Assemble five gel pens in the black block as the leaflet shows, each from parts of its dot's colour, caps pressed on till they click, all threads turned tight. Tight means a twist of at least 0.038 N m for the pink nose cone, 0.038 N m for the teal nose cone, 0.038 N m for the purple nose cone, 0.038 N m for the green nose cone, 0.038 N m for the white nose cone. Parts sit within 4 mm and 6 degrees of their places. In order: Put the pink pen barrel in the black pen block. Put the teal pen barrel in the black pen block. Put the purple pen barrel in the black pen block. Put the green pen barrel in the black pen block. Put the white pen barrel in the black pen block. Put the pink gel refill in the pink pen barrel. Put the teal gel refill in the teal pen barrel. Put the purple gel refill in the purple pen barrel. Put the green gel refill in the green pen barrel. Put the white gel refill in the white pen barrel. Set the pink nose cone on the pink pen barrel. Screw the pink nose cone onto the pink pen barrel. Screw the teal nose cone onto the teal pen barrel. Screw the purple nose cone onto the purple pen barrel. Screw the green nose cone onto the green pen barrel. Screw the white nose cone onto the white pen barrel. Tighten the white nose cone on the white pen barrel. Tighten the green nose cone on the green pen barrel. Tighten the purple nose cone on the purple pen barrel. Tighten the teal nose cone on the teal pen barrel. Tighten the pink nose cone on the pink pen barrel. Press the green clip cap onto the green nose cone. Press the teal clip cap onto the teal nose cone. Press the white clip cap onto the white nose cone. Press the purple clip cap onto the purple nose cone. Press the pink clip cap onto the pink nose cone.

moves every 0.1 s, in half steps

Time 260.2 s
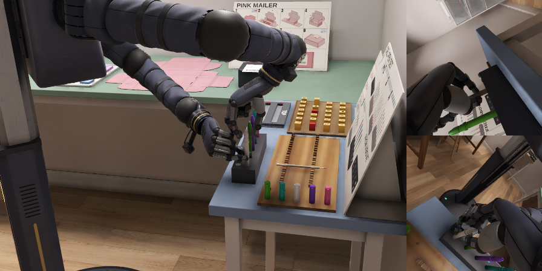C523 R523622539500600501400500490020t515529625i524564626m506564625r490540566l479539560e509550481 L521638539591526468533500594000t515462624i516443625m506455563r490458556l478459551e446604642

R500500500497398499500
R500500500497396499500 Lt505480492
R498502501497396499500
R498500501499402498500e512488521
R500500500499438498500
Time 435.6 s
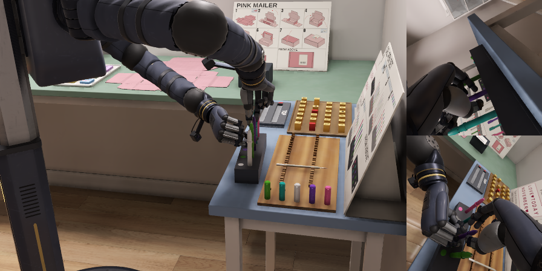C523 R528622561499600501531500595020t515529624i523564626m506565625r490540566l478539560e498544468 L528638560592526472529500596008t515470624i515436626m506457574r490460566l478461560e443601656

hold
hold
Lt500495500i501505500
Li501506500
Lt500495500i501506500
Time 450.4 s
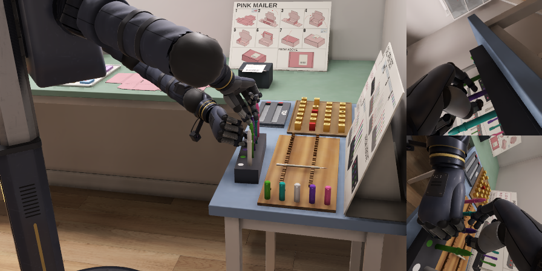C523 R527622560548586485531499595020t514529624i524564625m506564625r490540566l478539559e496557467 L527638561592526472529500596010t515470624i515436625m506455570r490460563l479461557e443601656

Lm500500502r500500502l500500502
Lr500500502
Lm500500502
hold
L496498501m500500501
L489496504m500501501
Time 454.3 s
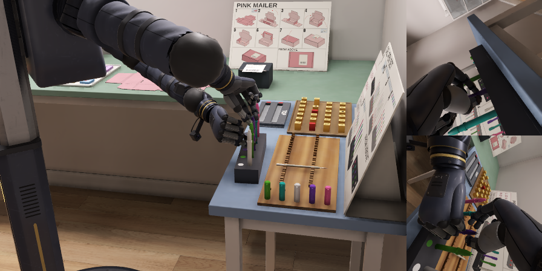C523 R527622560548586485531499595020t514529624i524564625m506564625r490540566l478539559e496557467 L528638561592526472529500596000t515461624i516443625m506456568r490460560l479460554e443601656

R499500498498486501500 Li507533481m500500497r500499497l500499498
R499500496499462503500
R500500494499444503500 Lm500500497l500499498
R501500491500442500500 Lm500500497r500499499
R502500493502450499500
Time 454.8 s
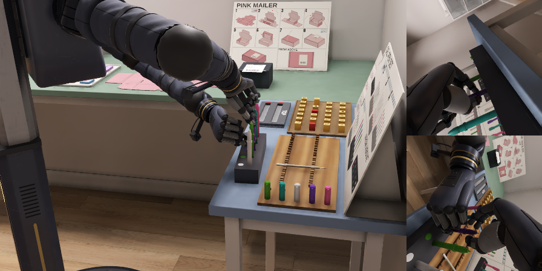C523 R527623559550587501495501600020t514529624i524564625m506564625r490540566l478539559e491552462 L528638561592526472529500596000t515461624i516443625m507456564r490459557l478459552e443601656

R501500497503458501500
R503500497500462500500 Lm500499499r499499499l500499499
R503498497500462500500
R501500496500460500500
R501500497500454500500
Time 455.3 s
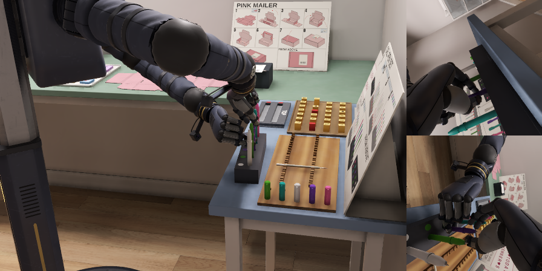C523 R528623559546587520459501591020t514529624i524564625m506564625r490540566l478539559e490550461 L528638561592526472529500596000t515461624i516443625m507455562r490458556l478458551e443601656

R503500497501452502500
R504500499501450502500
R503500497500442500500
R505500496500424500500
R507502495501408502500
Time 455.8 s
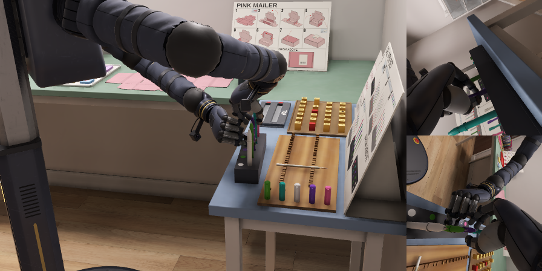C523 R529622559528587542417500556019t514529624i523564625m506564625r490540566l478539559e496553467 L528638561592526472529499596000t515461624i516443625m507455562r490458556l478458551e443601656

R509504495499402503500
R510502499498402501500
R511500502499402498500
R508500504499418498500t501505500i500496500m500495500
R505500502497456499500
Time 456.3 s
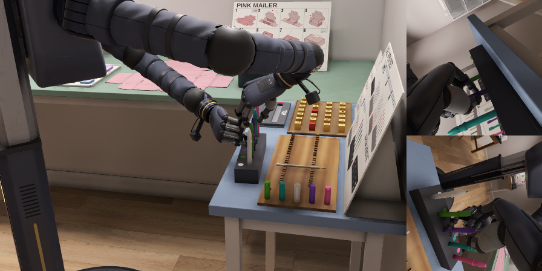C523 R529622559485586549404499471018t515530624i524564625m506563625r490540566l478539559e512559489 L528638561592526472529500596000t515461624i516443625m507455562r490458556l478458551e443601656

Rt500505500i500496500m500495500 L500500500
Rt500505500i500496500m500495500
Rt500504500i500496500m500495500
Rt500505500i500495500m500495500
Rt500500499i500495500m500495500
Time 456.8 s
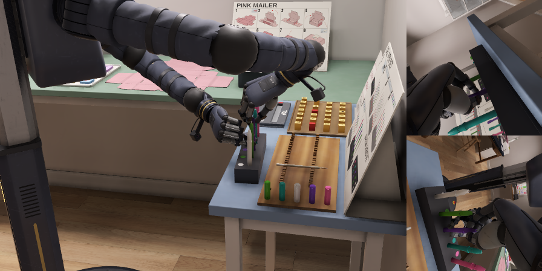C523 R529622559482587547406499466004t515536625i524557625m506555626r490540566l478539559e513559491 L528638561592526472529500596000t515461624i516443625m507455562r490458556l478458551e443601656

Ri500495500m500500499
Rt500505498i499499499m500498498
Rt501515496i499497498m500495497r500500498l501500499
Rt502519494i498495497m499493497r500500497l501500497
Rt502516495m499492497
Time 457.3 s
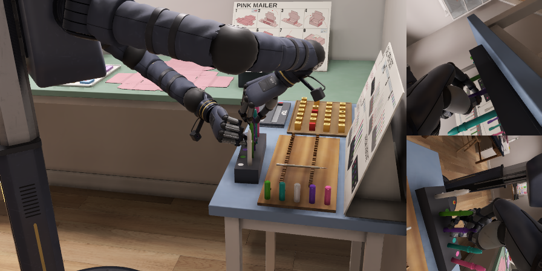C523 R530622559483587547406500466001t515539624i524555625m506555625r490540564l479539558e513559491 L528638561592526472529500596000t515461624i516443625m507455562r490458556l478458551e443601656

R497500499500506500500i498493497r500500497
R497500499500522500500m500492496r500500497l501501498
R496500499500542500500l501501498
R493500498500560500500t503516494i499492497m500492495r500500497l500501498e467488442
R490500497500572500500t503519493m499491495l500500498
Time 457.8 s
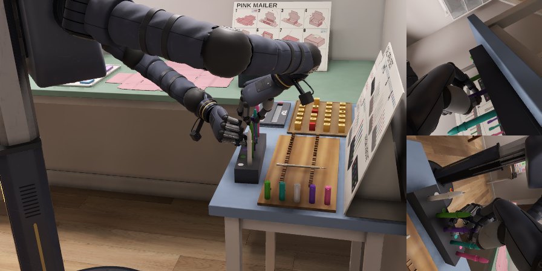C523 R529622559497587549400500495001t513539624i524554625m506554625r490540560l479540555e508558482 L528638561592526472529500596000t515461624i516443625m507455562r490458556l478458551e443601656

R491500499500578500500t504521492i498491497m499490495r500501497l500500498
R492500501500580500500l500501498
R492500503502578499500r500501498l500501498
R493500505502578499500i498493497m500489494r500501498
R495502504500576500500
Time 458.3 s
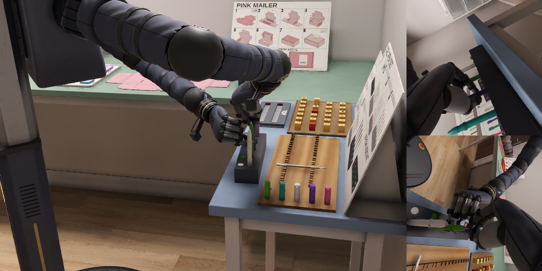C523 R528622558531587538423500564000t511539624i524552624m506555626r490541557l478541552e494554465 L528638561592526472529500596000t515462624i516443625m507455562r490458556l478458551e443601656

R495502504499570498500
R498500505501556497500t508521492i498495498m498487494r500502499
R499500504502546499500
R499500504502542499500 Lt506467483r500499500
R497502503500540500500
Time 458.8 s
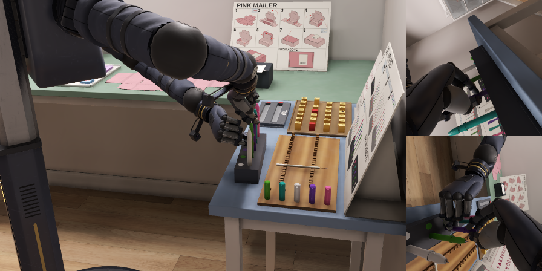C523 R528622559546587518461501592000t511539624i523552624m505555626r490543556l478541551e489551461 L527638561592526472530500596000t515462624i516445624m507455562r490458556l478458551e443601657

R497502503500540500500 Li507530483
R499502504500540500500
R499502504500542500500t509521492m501487493
R499502504499550498500e508532510
R502502506499566498500
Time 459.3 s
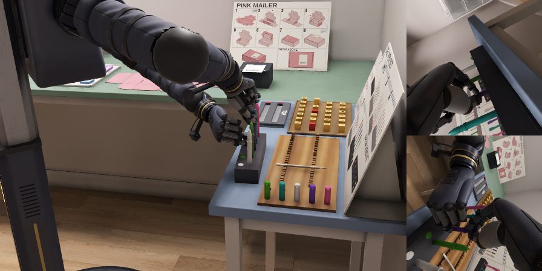C523 R528622559549587497504501600000t513540624i523551624m507557626r490543556l478541551e490555462 L527638561592526472530500596000t515462624i516445624m507455562r490457556l478458551e443601657

R504502505500560500500t502511496i499498499m499492496
R505502502500532500500t498500500i501500500m498499500
Rt498499500i500502500m499501500
Rt500498500i500503500m499502500
R499502498499500498500t500497499i500505500m499503499
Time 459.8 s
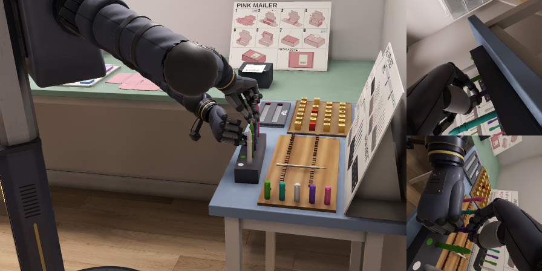C523 R528622559547587485531500595003t511537624i523553624m506559627r490543556l478541551e493561466 L527638561592526472530500596000t515462624i516445624m507455562r490457556l478458551e443601657

Rt502492500i500509501m499507499r500499502l500499502
Rt502492500i501509501m500507499r500496503l500499504
Rt503495500m501504499r500499505l500499503
Rt502498500i500504501r500499503l501499505
Rm501499500r499501505
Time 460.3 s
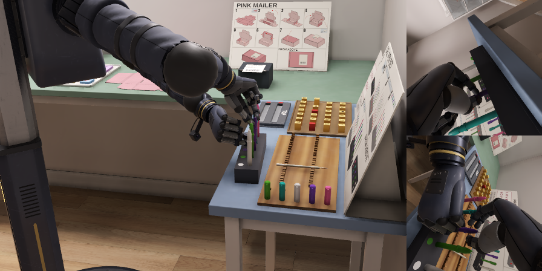C523 R528622559548587484531500595019t514530624i524563625m506565625r490541560l478540555e493561466 L527638561592526472529500596000t515462624i516445624m507455562r490457556l478458551e443601656

Rl501499504
Rt501500500r500501503l500500502
Rr500500502
Rl500500501
hold
Rr500499501 Lt506467482i506529484
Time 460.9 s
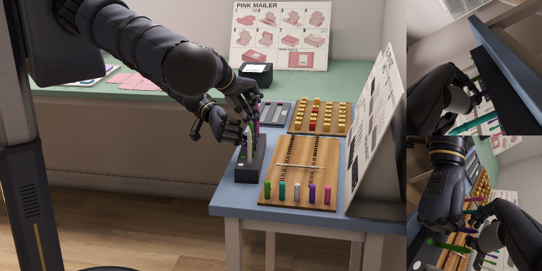C523 R528622559548587484531500595020t515529624i524564626m506565625r490541565l478539560e493561466 L527638561592526472529500596000t515462624i516445624m507455562r490457556l478458551e443601656

hold
R502502499
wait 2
R502500499
hold
Lt504475488i505524488
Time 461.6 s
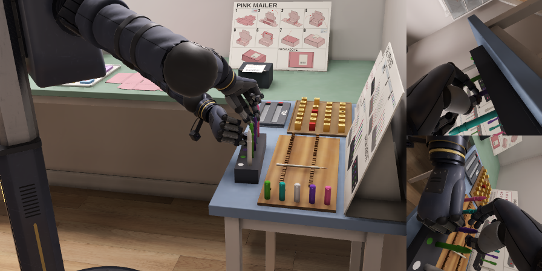C523 R528623559547587484531500595020t515529624i524564626m506565625r490540566l478539560e493561466 L527638561592526472529500596000t516461623i516445624m507455562r490457556l478458551e443601657

Lt501491497i501508497
Lt500501500i500499500
Lt500502500i500498500
Lt500503500i500497500
Lt501503500i500497500
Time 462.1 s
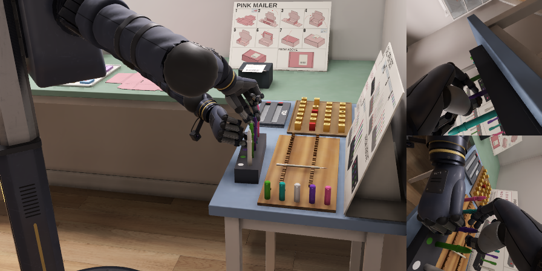C523 R528623559547587484531500595020t515529624i524564626m506565625r490540566l478539560e493561466 L528638561592526472529500596001t515464624i516441625m507455562r490457556l478458551e443601656

Lt500506500i499494500m500501505r500502503l500502504
Li499494500m500501504r500501503l500501503
Li499498500m500501507r500502507l501502506
Lm500500503r500500504l501500503
Lm500502505r500500504l500500503
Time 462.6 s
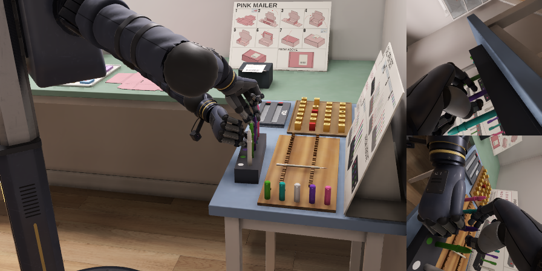C523 R528623559547587484531500595020t515529624i524564626m506565625r490540566l478539560e493561466 L528638561592526472529499596008t515470624i515436625m507456569r490459562l478460556e443601656

Lt500501501m500501504r500500502l500500502
Li500500501r500500502
Lm499500502
Lm499499502r500501501l501500501
Lr500501501
hold
L494498502r500500501l500501501
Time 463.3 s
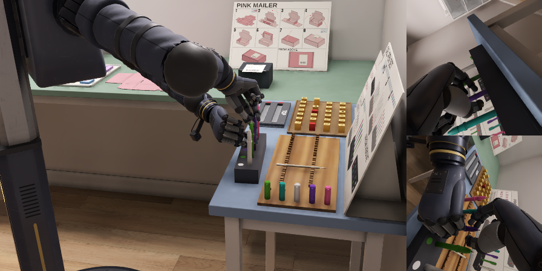C523 R528623559547587484531500595020t515529624i524564626m506565625r490540566l478539560e493561466 L528638561592526472529500596009t515471625i515436626m506457574r490460565l479460559e443601656

L489496504r500500501
L487496505
L489496504
L492498503
hold
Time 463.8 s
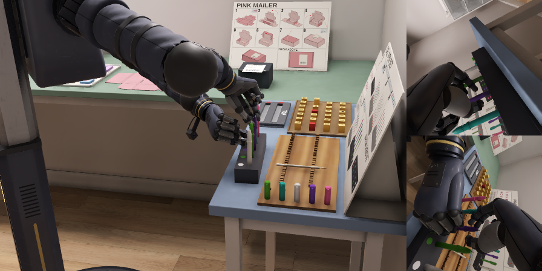C523 R528623559547587484531500595020t515529624i524564626m506565625r490540566l478539560e493561466 L525637562592526472529500596009t515471625i515436626m506457574r490460566l478461560e442601659

hold
L504500499
L506500498
L509502497
L511504496
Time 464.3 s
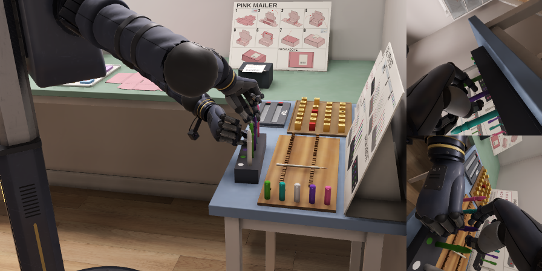C523 R528623559547587484531500595020t515529624i524564626m506565625r490540566l478539560e493561466 L527638561592526472529499596009t515471625i515436626m506457574r490460566l478461560e443600658

L509502495
L507500495
L506502498
hold
L502500499
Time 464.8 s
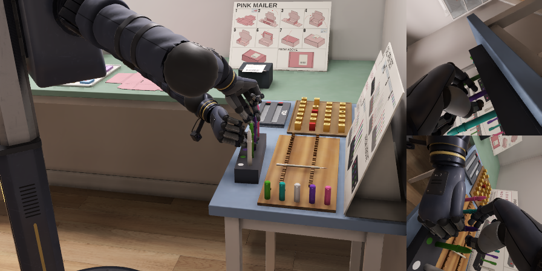C523 R528623559547587484531500595020t515529624i524564626m506565625r490540566l478539560e493561466 L528638560592526472529500596009t515471625i515436626m506457574r490460566l478461560e443601656

Lt500495500i501506500
Lt500494500i501507500
Lt500494500i501507500
Lt500494500i501507500
Lt500496500
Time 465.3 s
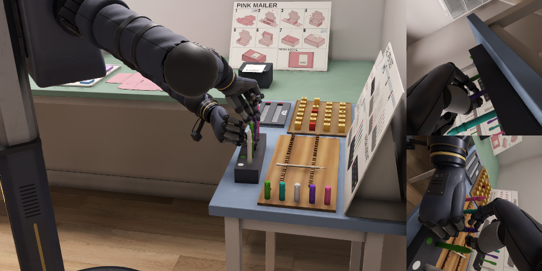C523 R528623559547587484531500595020t515529624i524564626m506565625r490540566l478539560e493561466 L528638560592526472529500596001t515465625i516442627m506456574r490460566l478461560e444601656

Lt501487495i502515494m500500499r500500499l500500499
Lt503474488i505527486m500500497r500500497l501500497
Lt505464480i507535478
Lt504465482i507532481m500500497r500500497l501499497
L494500500i507532481m500500497r500500497l501499497
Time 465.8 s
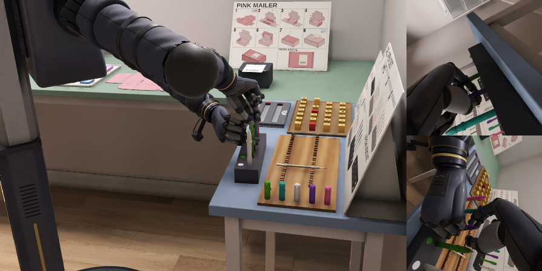C523 R529623559547587484531500595020t515529624i524564626m506565625r490540566l478539560e493561466 L529638560592526472529499596000t515461623i517447625m506456571r490460563l479461556e444600655

L490500501m500500497
L490500501m500500497r500500497l500500498
L490500501m500500497r500500497l500500498
hold
Lm500500497r500499497l500499498
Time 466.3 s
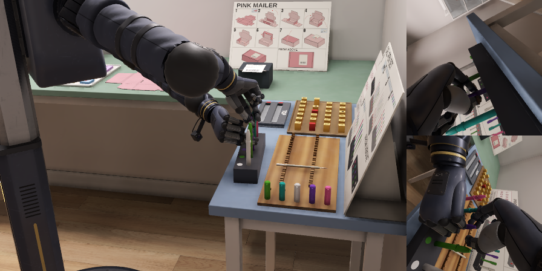C523 R529623559547587484531500595020t515529624i524564626m506565625r490540566l478539560e493561466 L529638560592526472529500596000t515461623i517447625m506456566r490460559l479460553e444601656

hold
Lm500500497
hold
Lm500499498r500499499l500499499
hold
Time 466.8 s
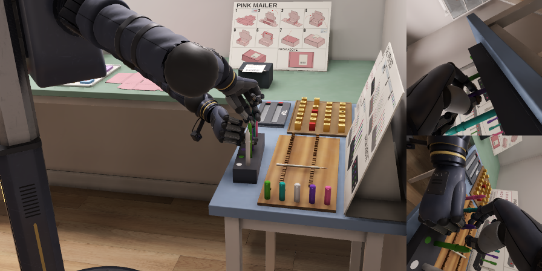C523 R528623559547587484531500595020t515529624i524564626m506565625r490540566l478539560e493561466 L528638560592526472529500596000t515460623i517447625m506456563r490459557l478459552e443601656

hold
R498492501 Lt502482492i503519491
R498484501 Lt500498499i500502499m500501500
R498478501 Lt500501500i499499500r500501500l500501501
R498476501 Lt500502500i499498500
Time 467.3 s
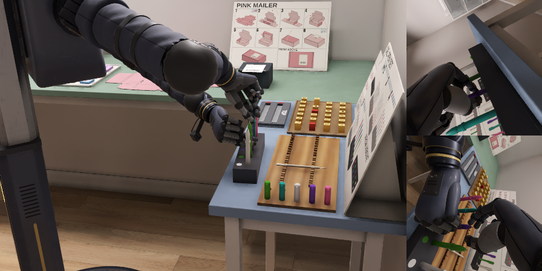C523 R528619559547587484531500595020t515529624i524564626m506565625r490540566l478539560e493560465 L528638561592526472529500596000t515463624i516445625m506456563r490459556l478459551e443601656

R501480502 L498500501t500502500i499498500
R500486500 Lt500506500i499493500m500500502r500500502l500500501
R500492500 Lt500507500i498492499m500503504r500501505l501502503
L498500501t500505501i499493500m500501507l501501505
L491500503i500497500m500500504l500500504
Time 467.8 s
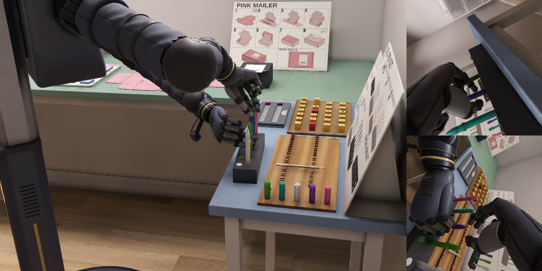C523 R528617559547587484531500595020t515529624i524564626m506565625r490540566l478539560e493559465 L527638561592526472529500596008t515470624i515436625m506458568r491460561l479461555e443601656

L485500505m500500503r500500502l500500502
L483500506m500500502r500500502l500500502
L482498504m500500502
L489500504m500500502r500500502l500500502
L496500501m500500502r500500502
